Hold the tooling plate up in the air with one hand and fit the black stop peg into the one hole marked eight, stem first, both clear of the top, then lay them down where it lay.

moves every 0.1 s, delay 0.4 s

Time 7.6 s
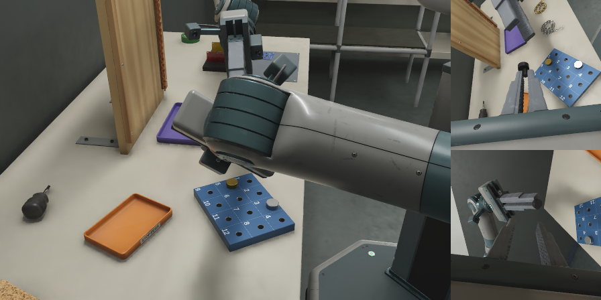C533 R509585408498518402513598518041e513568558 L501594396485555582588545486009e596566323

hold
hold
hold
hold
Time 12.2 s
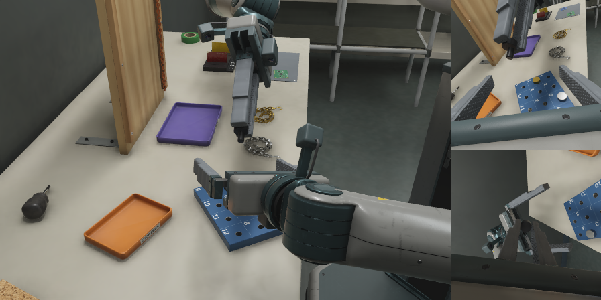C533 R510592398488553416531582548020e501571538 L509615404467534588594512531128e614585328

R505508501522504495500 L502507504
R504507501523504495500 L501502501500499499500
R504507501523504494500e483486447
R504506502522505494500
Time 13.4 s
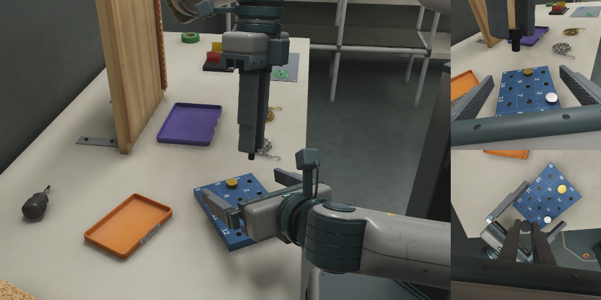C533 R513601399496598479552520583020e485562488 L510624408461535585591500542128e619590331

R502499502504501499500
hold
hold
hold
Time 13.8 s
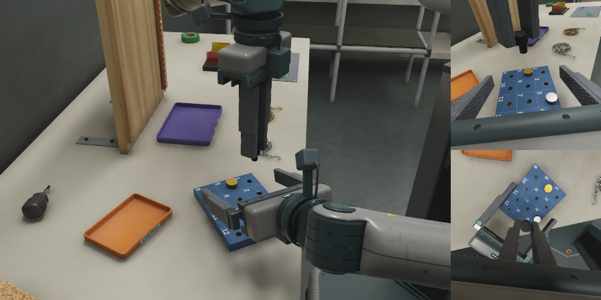C533 R514602400500600497555503583020e483555479 L510624408461535585591500542128e619590331

hold
hold
R500500501 L500499501
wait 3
L501501498
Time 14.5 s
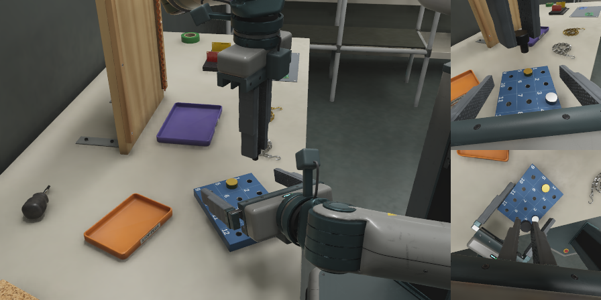C533 R514602401501600498555501583020e483554478 L510624408461535585591500542128e619590331

L501502495
L501506493
L501509494500501500500
L501512496
L500514499
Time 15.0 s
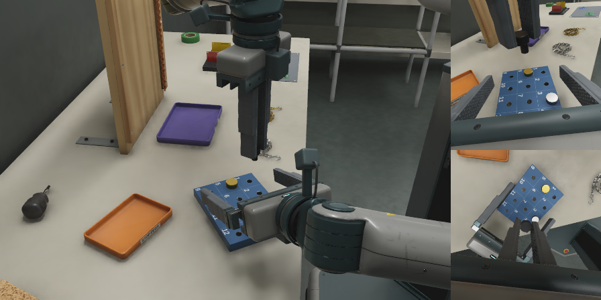C533 R514602401501600498555501583020e483554478 L510624407461535585591500542128e619590331

L501515500
L501515501
L501512500
L501508500
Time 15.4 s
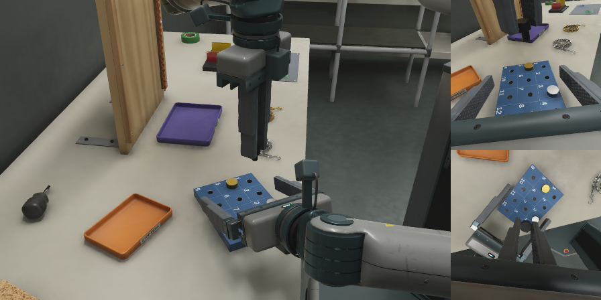C533 R514602401501600498555501583020e483554478 L510628406462535585591500541128e618591333

L500504500
hold
hold
L501499501500500500468
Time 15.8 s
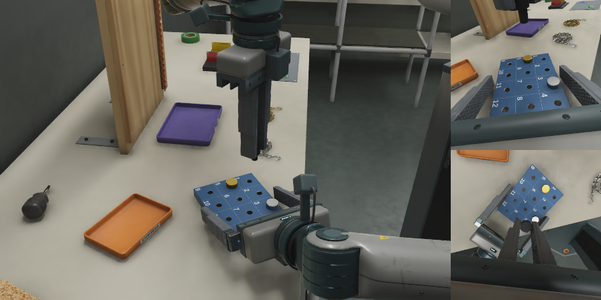C533 R514602401501600498555501583020e483554478 L510633406462535585591500541128e618593335

hold
hold
hold
hold
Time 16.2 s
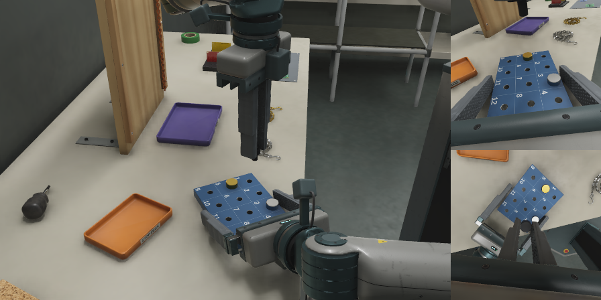C533 R514602401501600498555501583020e483554478 L510634406462535585591500541120e618593335

hold
R502500498e498494497 L501495500
R503502494e497491494 L501491500
R504505488e498489488 L501481501
R505506484e501492484 L501470500499500500500
R507508481500500500500 L501461500
R507508481 L502458499500500500500
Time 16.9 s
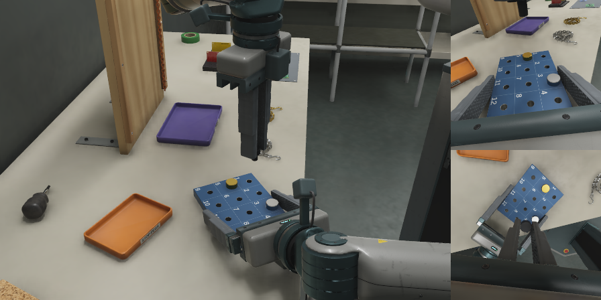C533 R514602400501600498555501583020e483553478 L510633406461535585591500541120e619593335

R506506484 L501463500500500500500
R504504489 L501471500
R503502494 L501483501
hold
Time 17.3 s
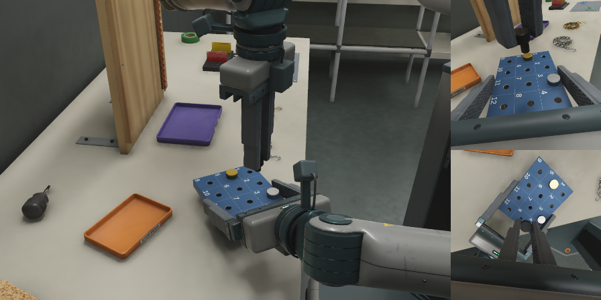C533 R516605393501600499555501583020e484552472 L510622405462537584591500541120e618588329

L501495501
hold
hold
hold
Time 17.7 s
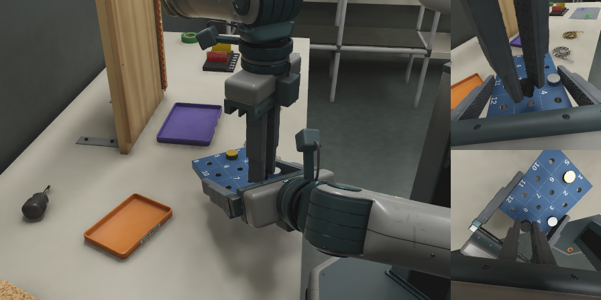C533 R517607390501600498555501583020e485552469 L510616405462538584591500541120e618585327

hold
hold
R501498502 L501497501502500501500
hold
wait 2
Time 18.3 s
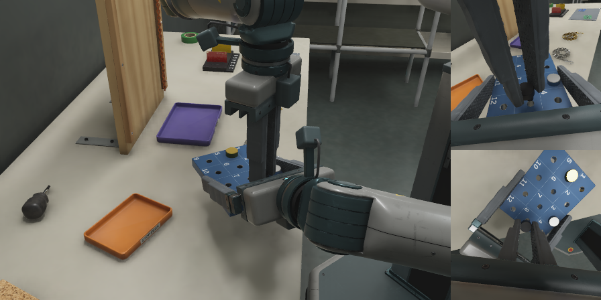C533 R517607390501600498555501583020e485552469 L510616405462538584591500541120e618585327

R500501500
R500502500
R500505500499500499500
R501506501
R501507501
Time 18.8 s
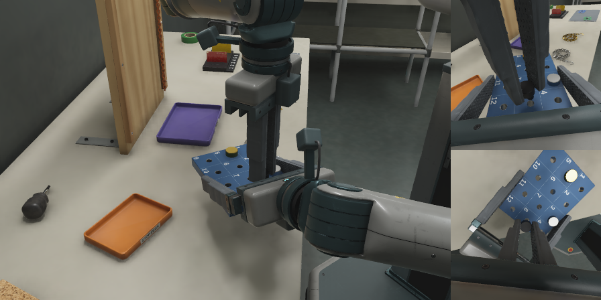C533 R517607390501600498555501583020e485552469 L510616405461537585591500541120e618585327

R501507500
R501507500
R501508500
R501508501 L501497500
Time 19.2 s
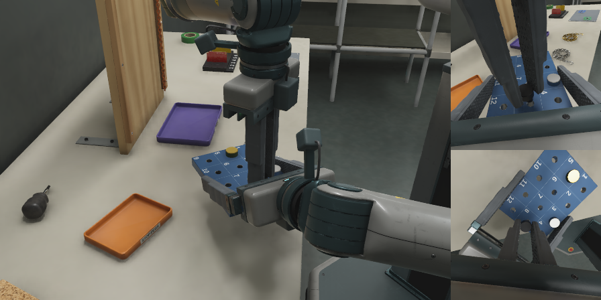C533 R517609390502600498556501583020e485554470 L510616406461537585591500541120e618585327

R501508501
R501506501
R501504501
R501502501
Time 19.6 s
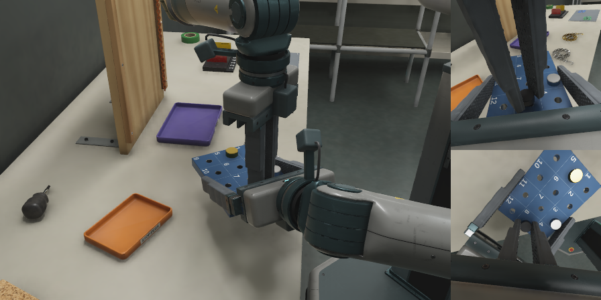C533 R517612390502600498555501583020e486556470 L510616405462537585591500541120e618585327

hold
hold
hold
R501500501500500500514
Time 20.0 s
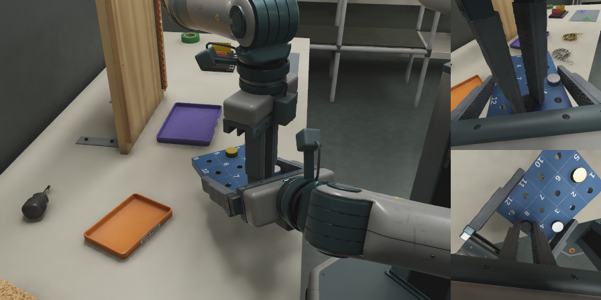C533 R517614390502600497555501583020e486557471 L510616405462537585591500541120e618586327

hold
hold
hold
R501495500 L502499501
R501490501 L502502501
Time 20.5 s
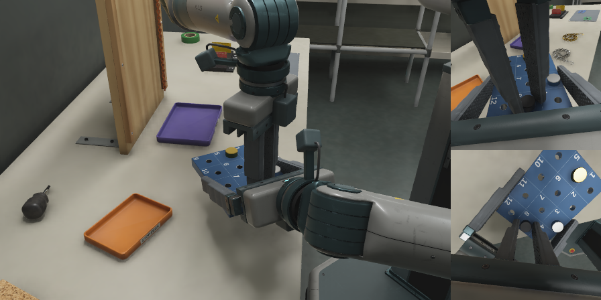C533 R517614390502600497556501583034e486557471 L510616405461537585591500541120e618586327

R503483503 L502510501
R507477507 L501518501
R514474513 L501526501
R522474520e495491503 L501530501502500501500
R527477525e495493505 L501528501
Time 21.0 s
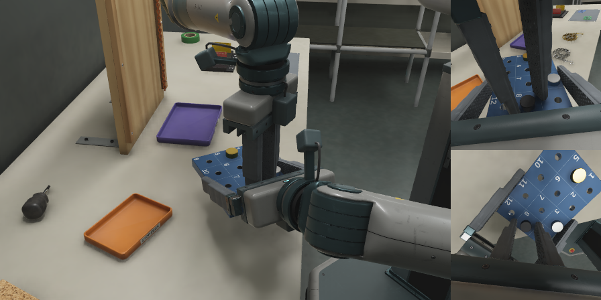C533 R517612390502600497555501583034e486556471 L510617405461537585591500541120e618586328

R530480528 L501524501
R527484525 L501515501
R522488520e497493502 L501509500
R514492513e496491501 L501503500
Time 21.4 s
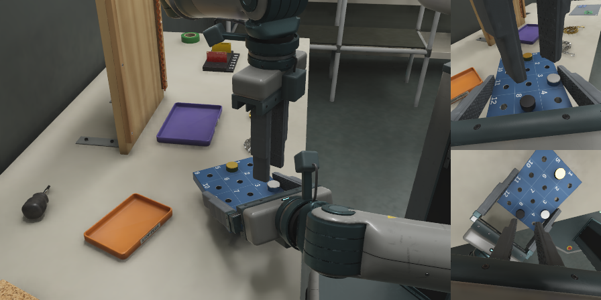C533 R522604395501600497556502583034e484553472 L510627405462536585591500541120e619591333

R508495507e497493501 L501500500
Re499497500
hold
hold
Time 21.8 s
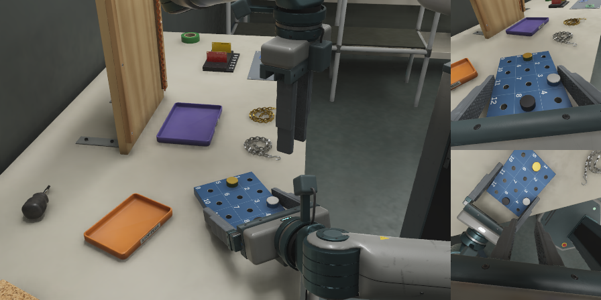C533 R531599403501600497555502583034e483551473 L510633406461535585591500541120e618593335

hold
L501499501499500500510
hold
hold
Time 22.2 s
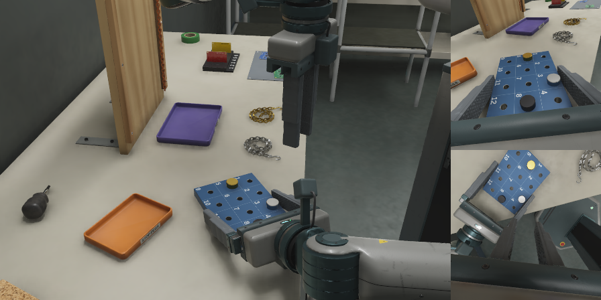C533 R532598404502600497556501583034e483550473 L510633406461534586591500541120e619593335

L501501500
L501498500
L501493500
L502484498
L503475495
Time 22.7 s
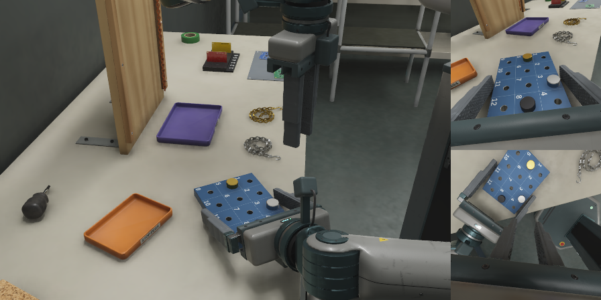C533 R532598404502600497555501583034e483550473 L510633406461535585591500541128e618593335

L506466489
L509460482
L512456476
L513455473
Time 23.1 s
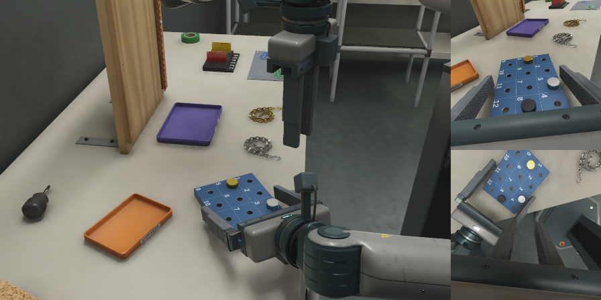C533 R532598404502600497555501583034e483550473 L510627405461535585591500541128e619591333

L512460476
L509468482
L507479489
hold
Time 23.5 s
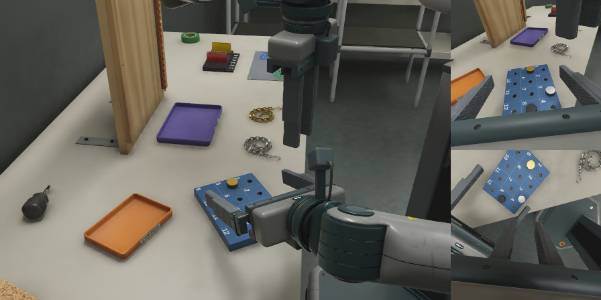C533 R532598404502600497555501583034e483550473 L513615397461536585591500541128e623585324

hold
hold
hold
hold
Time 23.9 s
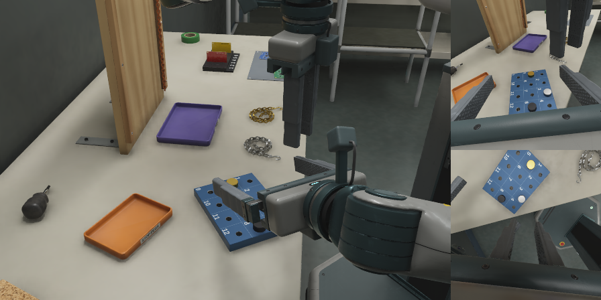C533 R532598404502600497555501583034e483550473 L516606392461535585591500541128e626580319

hold
hold
hold
hold
